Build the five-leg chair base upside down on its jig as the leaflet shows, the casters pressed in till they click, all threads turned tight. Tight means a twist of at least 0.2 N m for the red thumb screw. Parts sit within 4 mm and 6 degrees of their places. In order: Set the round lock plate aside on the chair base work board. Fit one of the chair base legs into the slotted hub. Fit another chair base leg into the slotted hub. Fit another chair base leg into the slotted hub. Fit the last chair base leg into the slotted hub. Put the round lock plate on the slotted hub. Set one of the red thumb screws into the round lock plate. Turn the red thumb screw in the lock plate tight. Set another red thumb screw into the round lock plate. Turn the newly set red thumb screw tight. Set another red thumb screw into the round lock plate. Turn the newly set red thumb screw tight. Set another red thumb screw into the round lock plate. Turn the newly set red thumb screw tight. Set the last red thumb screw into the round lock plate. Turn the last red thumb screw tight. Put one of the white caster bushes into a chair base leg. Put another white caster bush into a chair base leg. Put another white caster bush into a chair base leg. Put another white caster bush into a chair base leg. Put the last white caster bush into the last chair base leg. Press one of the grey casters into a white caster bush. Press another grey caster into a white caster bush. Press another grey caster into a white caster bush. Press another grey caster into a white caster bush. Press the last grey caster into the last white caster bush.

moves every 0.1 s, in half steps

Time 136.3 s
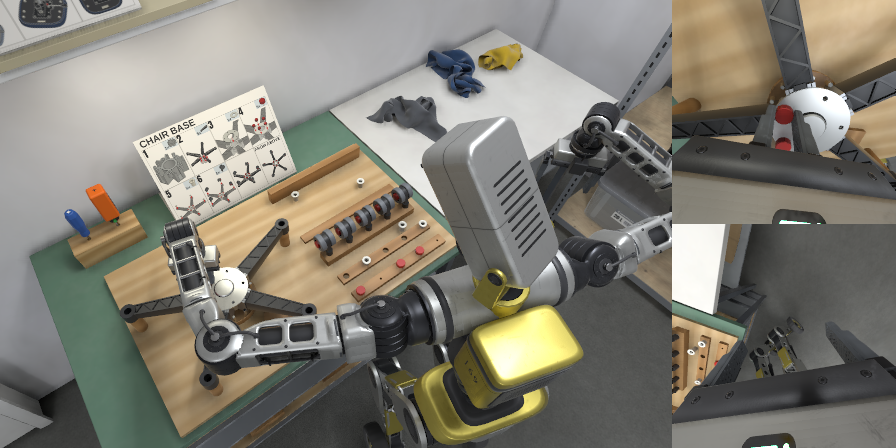C554 R645720435499600500595500470110e696692391 L414755386500600500600500500024e447699321

L500504502500610500500
L500504502500608500500
L500504502500608500500
L500504502500610500500
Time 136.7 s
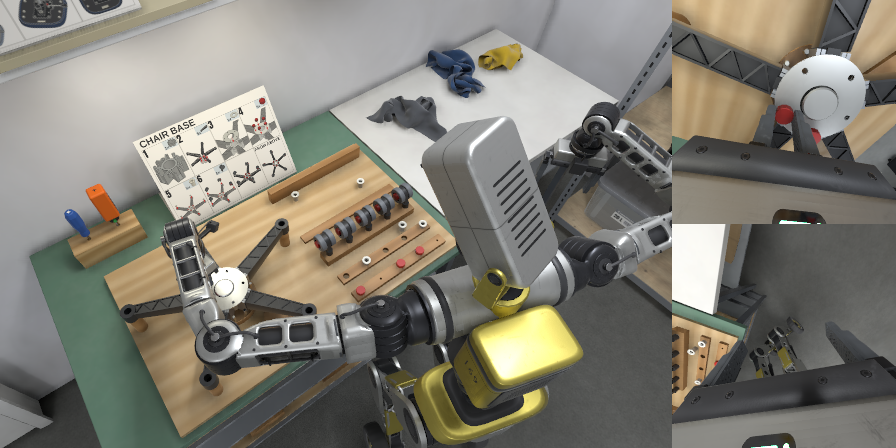C554 R645720435500600500595500470110e696692391 L414755386500600500567500426024e447699321

L500504502500610500500
L500502502500610500500
L502502502500610500500e498492498
L502502500500608500500
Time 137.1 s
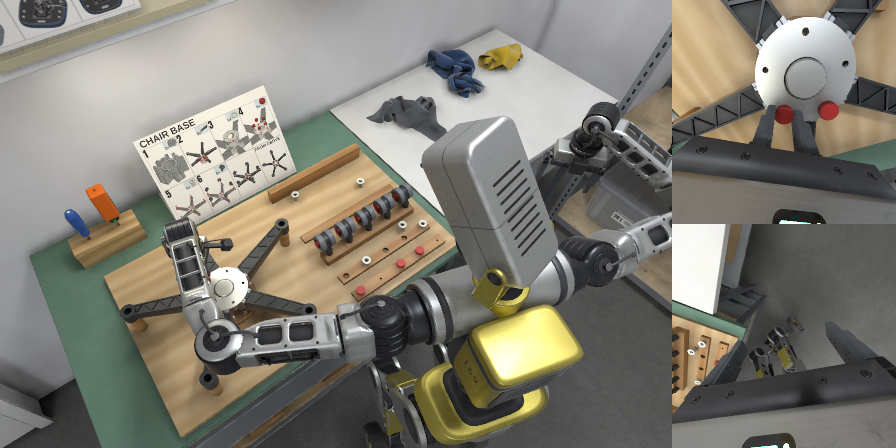C554 R645720435500600500595500470110e696692391 L414755386500600500490500401024e447699321

L502500500500608500500
L500500500500606500500
L500500500500582500500
L500500500500554500500
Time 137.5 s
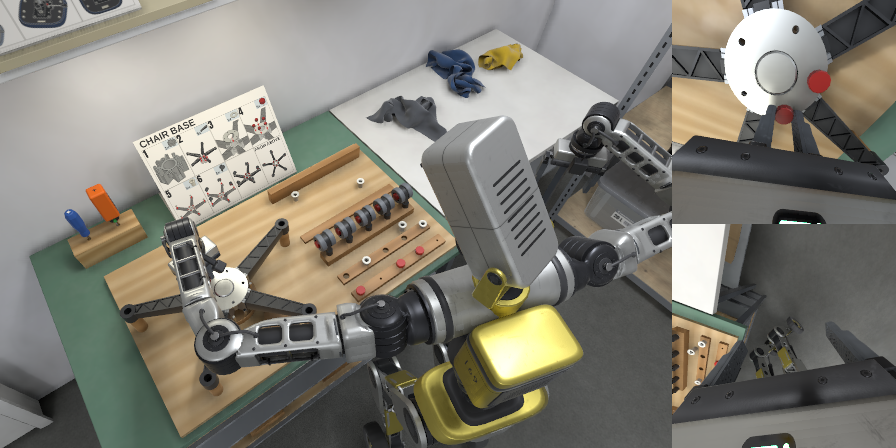C554 R645720435500600500595500470110e696692391 L414755386500600500429500429024e447699321

L500500500500528500500
hold
hold
L500498498500500500510
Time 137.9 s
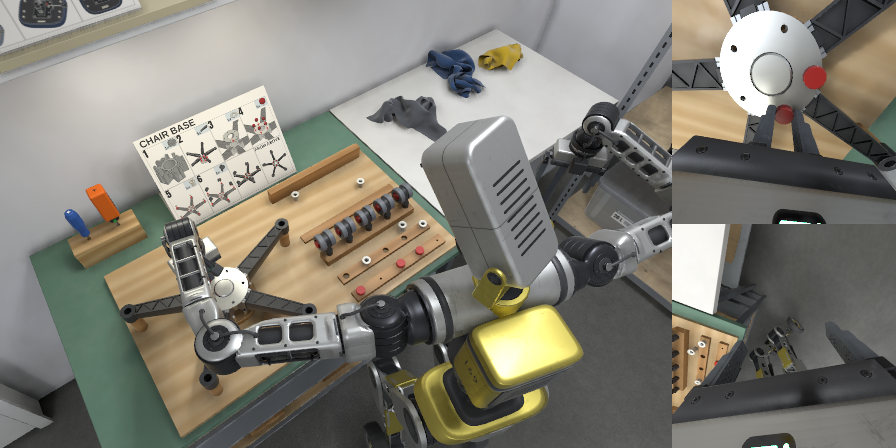C554 R645720435500600500595500470110e696692391 L414755386500600500424500435024e447699321

L500498498500500500508
L500498500
hold
L500500500500494500500
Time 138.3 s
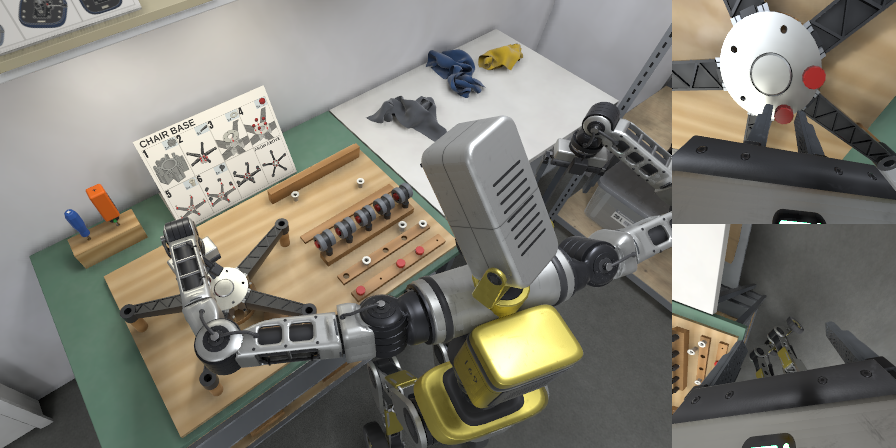C554 R645720435500600500595500470110e696692391 L414755386500600500424500435032e447699321

L500500500500470500500
L500500500500440500500
L500500500500412500500
L500500500500392500500
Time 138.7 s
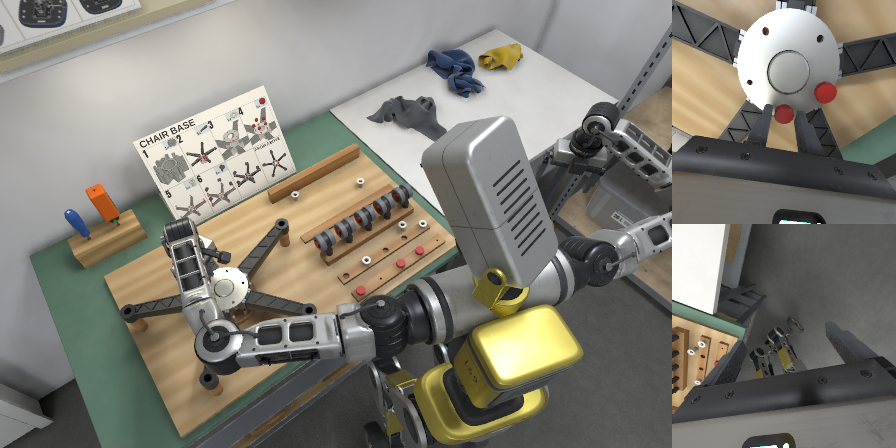C554 R645720435500600500595500470110e696692391 L414755386500600500467500406032e447699321

L500500500500384500500
L500500500500384500500
L500500500500384500500
L500500500500382500500
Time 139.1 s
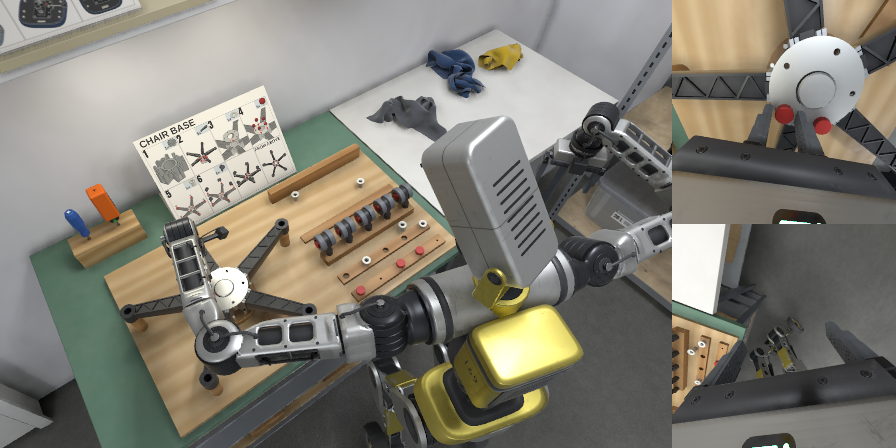C554 R645720435500600500595500470110e696692391 L414755386500600500553500415032e447699321

L500500500500382500500
L500500500500384500500
L500500500500384500500e498494500
L500500500500382500500
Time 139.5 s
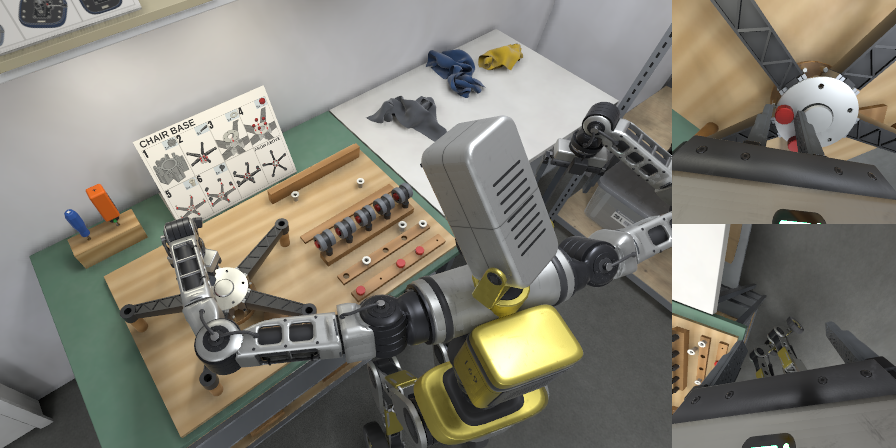C554 R645720435500600500595500470110e696692391 L414755386500600500599500488032e447699321

L500500500502382500500
L500502500500382500500
L500500500500382498500
L502500500500384498500
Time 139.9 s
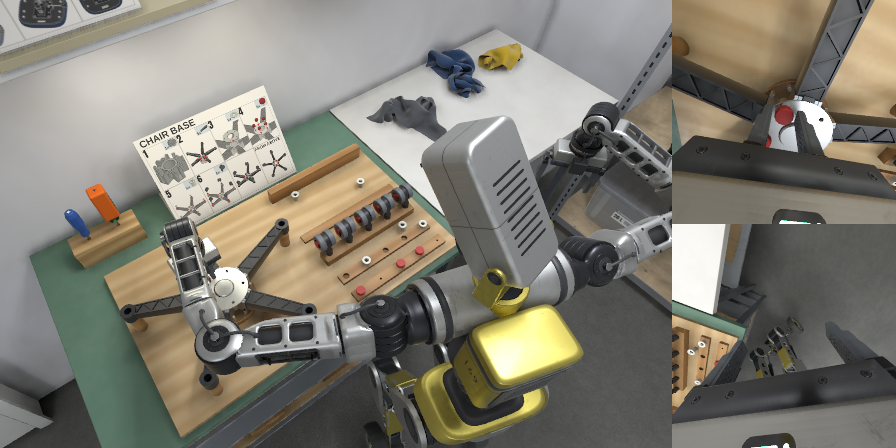C554 R645720435500600500595500470110e696692391 L414755386500600500571500570032e447699322

L500500500500384500500
L500500500500384500500
L500500500500382500500
L500500500500388500500
